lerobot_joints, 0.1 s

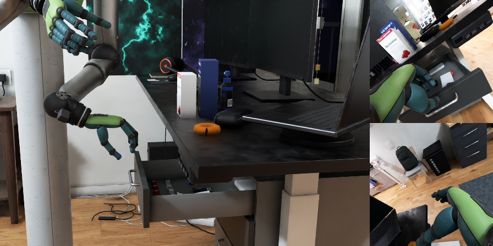R joints 3 16 -27 132 -8 -72 111, 498 -85 985, 58 68 -44, 66 -71 -24, 96, tips 15 -12 123, 21 106 124, 4 106 125, -13 107 122, -28 104 102. L joints -1 0 -57 76 122 100 -63, 346 78 655, 29 32 -90, -50 -76 -42, 27, tips 15 -26 124, 21 -68 125, 4 -68 125, -13 -68 122, -28 -70 109. Camera 1266 -556 990, -71 67 -22, 68 73 1
{"right_j1.pos": 3.4, "right_j2.pos": 16.1, "right_j3.pos": -26.6, "right_j4.pos": 132.0, "right_j5.pos": -8.4, "right_j6.pos": -71.8, "right_j7.pos": 111.0, "right_grip.pos": 100, "right_thumb_x.pos": 14.9, "right_thumb_y.pos": -12.0, "right_thumb_z.pos": 123.1, "right_index_x.pos": 21.1, "right_index_y.pos": 105.6, "right_index_z.pos": 124.2, "right_middle_x.pos": 3.9, "right_middle_y.pos": 106.3, "right_middle_z.pos": 125.3, "right_ring_x.pos": -12.6, "right_ring_y.pos": 106.7, "right_ring_z.pos": 121.6, "right_little_x.pos": -28.1, "right_little_y.pos": 104.4, "right_little_z.pos": 102.2, "left_j1.pos": -0.8, "left_j2.pos": 0.2, "left_j3.pos": -56.9, "left_j4.pos": 75.8, "left_j5.pos": 122.0, "left_j6.pos": 100.4, "left_j7.pos": -63.2, "left_grip.pos": 28, "left_thumb_x.pos": 14.6, "left_thumb_y.pos": -25.9, "left_thumb_z.pos": 124.2, "left_index_x.pos": 21.1, "left_index_y.pos": -67.7, "left_index_z.pos": 125.0, "left_middle_x.pos": 4.2, "left_middle_y.pos": -67.8, "left_middle_z.pos": 124.8, "left_ring_x.pos": -12.5, "left_ring_y.pos": -67.9, "left_ring_z.pos": 121.6, "left_little_x.pos": -27.6, "left_little_y.pos": -69.8, "left_little_z.pos": 109.2}

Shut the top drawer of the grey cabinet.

{"right_j1.pos": 3.4, "right_j2.pos": 16.1, "right_j3.pos": -26.6, "right_j4.pos": 132.0, "right_j5.pos": -8.4, "right_j6.pos": -71.8, "right_j7.pos": 111.0, "right_grip.pos": 100, "right_thumb_x.pos": 14.9, "right_thumb_y.pos": -12.0, "right_thumb_z.pos": 123.1, "right_index_x.pos": 21.1, "right_index_y.pos": 105.6, "right_index_z.pos": 124.3, "right_middle_x.pos": 3.9, "right_middle_y.pos": 106.3, "right_middle_z.pos": 125.3, "right_ring_x.pos": -12.6, "right_ring_y.pos": 106.7, "right_ring_z.pos": 121.6, "right_little_x.pos": -28.1, "right_little_y.pos": 104.3, "right_little_z.pos": 102.2, "left_j1.pos": -1.7, "left_j2.pos": -1.1, "left_j3.pos": -57.2, "left_j4.pos": 69.5, "left_j5.pos": 123.5, "left_j6.pos": 96.6, "left_j7.pos": -59.7, "left_grip.pos": 28, "left_thumb_x.pos": 14.5, "left_thumb_y.pos": -26.1, "left_thumb_z.pos": 124.2, "left_index_x.pos": 21.2, "left_index_y.pos": -68.0, "left_index_z.pos": 124.9, "left_middle_x.pos": 3.9, "left_middle_y.pos": -67.7, "left_middle_z.pos": 124.9, "left_ring_x.pos": -12.5, "left_ring_y.pos": -68.1, "left_ring_z.pos": 121.6, "left_little_x.pos": -27.4, "left_little_y.pos": -69.8, "left_little_z.pos": 109.1}
